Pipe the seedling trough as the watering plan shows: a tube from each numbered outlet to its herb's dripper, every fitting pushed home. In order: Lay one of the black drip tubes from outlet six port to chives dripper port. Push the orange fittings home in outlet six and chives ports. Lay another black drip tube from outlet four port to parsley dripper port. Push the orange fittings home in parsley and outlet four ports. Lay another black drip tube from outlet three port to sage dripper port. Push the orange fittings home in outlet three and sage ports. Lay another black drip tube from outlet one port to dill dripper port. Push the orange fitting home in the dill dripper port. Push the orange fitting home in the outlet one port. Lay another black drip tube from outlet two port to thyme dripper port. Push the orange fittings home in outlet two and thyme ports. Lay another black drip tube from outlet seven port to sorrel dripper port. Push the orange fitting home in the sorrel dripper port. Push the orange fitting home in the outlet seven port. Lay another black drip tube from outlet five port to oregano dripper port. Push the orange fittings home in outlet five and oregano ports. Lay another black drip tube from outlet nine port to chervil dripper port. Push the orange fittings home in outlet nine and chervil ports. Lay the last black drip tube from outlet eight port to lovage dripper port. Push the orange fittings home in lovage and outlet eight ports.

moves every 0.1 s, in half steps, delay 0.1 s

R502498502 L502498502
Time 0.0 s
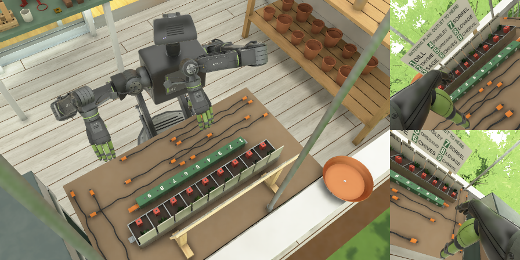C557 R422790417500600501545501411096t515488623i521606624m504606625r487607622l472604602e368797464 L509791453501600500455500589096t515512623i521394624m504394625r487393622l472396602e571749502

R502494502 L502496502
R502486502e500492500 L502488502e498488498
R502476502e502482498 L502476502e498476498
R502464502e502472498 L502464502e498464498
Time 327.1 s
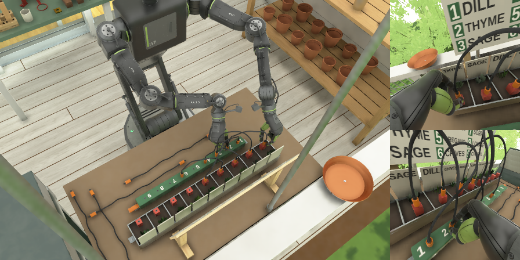C557 R545836443540590483460500408000t516536623i516556624m507545563r490542556l478542551e461782470 L586821441474593474430501572009t520469623i516436625m507455565r490460558l478458552e574754545

Lm500502505r500500504l501502505
Li500501500m500501504r500500502l500501503
L500498498502500502500t499500500m500501504r500500502l500500502
L503498495507500507500r500500502l500500502
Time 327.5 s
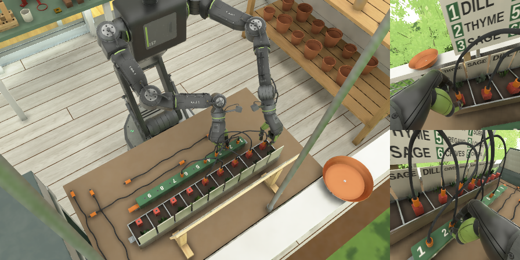C557 R545836443540590483460500408000t516536623i516556624m507545563r490542556l478542551e461782470 L587821441475593475430500571013t516473624i515433626m507457572r490460563l478460557e574754544

L503498493513500514500m500500502r500500502
L499500496510500510500r500500502
L498500500505500503500m500499502l501501501
hold
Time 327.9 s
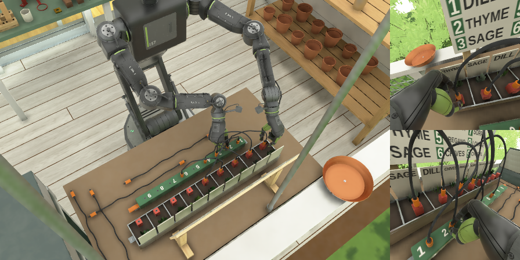C557 R545836443540590483460500408000t516536623i516556624m507545563r490542556l478542551e461782470 L586821441468593481430491571012t516473624i515433626m507457574r490460566l478460559e572756541

hold
L498496498495500497500e502490500
L493494497493500493500
L494496499
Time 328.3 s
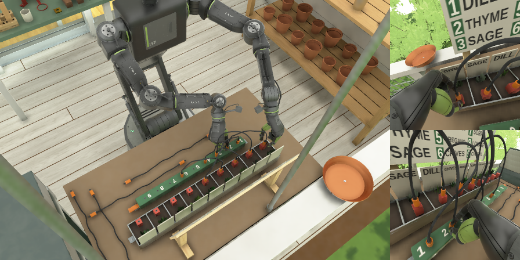C557 R545836443540590483460500408000t516536623i516556624m507545563r490542556l478542551e461782470 L586820440471593479430495571013t516473624i515433626m507457574r490460566l479461560e572753542

hold
hold
Lt499496500i500505500
L498500498
Li500506500
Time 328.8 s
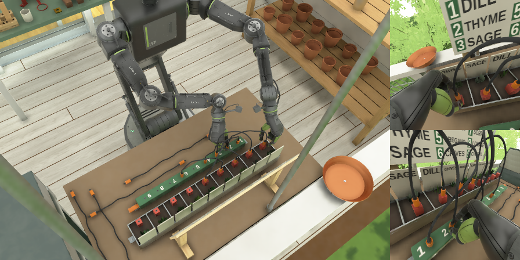C557 R545836443540590483460500408000t516536623i516556624m507545563r490542556l478542551e461782470 L586820440471593478430495571008t515470624i515437626m507457574r490460566l479461560e572753542

Lt500497500i500506500
Lt500497500i501506500
Lt500497501i501506500
Lt500501500i500502499
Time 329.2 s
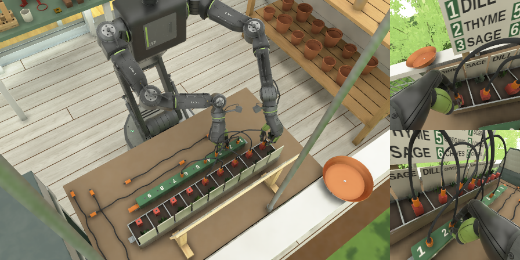C557 R545836443540590483460500408000t516536623i516556624m507545563r490542556l478542551e461782470 L586820440471593478430495571004t515468624i516441626m507457574r490460566l479461560e572753542

Lt502486495i503516494m500500498r500500499l500500499
L498502500t504470487i506529485m500500497r500500497l500500497
L498502500t505460479i508537477m500500497
L498504500m500500497r500500497l501500497
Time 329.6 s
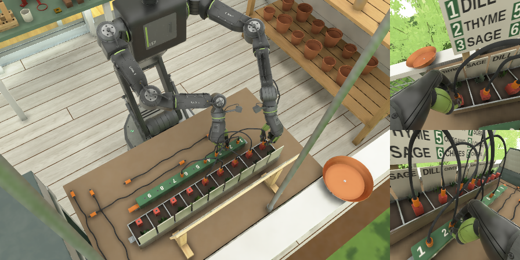C557 R545836443540590483460500408000t516536623i516556624m507545563r490542556l478542551e461782470 L586821440471593478430495571001t515466624i516444625m507456572r490460563l479461557e572754542

L498506500500500498500t506462480i508537477m500500497r500500497l501499497
L498508502497500494500m500500497
L497510507493500493500m500500497r500500497l500500498
Li508538476m500500497r500500497l500500498
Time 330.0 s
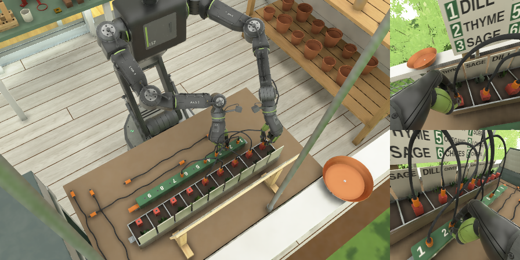C557 R545836443540590483460500408000t516536623i516556624m507545563r490542556l478542551e461782470 L586821440474593475430500571000t515465623i516444625m507456568r490460560l479460555e573753543

L499512504500500498500
Lm500500497r500499498l500499498
hold
hold
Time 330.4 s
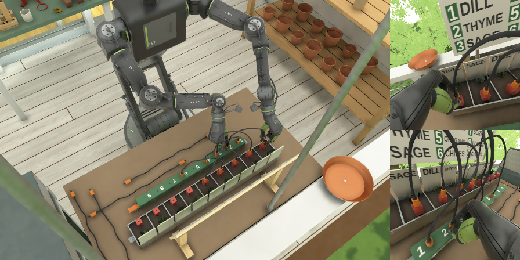C557 R545836443540590483461500408000t516536623i516556624m507545563r490542556l478542551e461782470 L586821441475593474430501571000t515465623i516444625m507456565r491459558l479460552e573752543

L501526506m500499498r499499499l500499499
L503540508
L503540508
Lr500499499
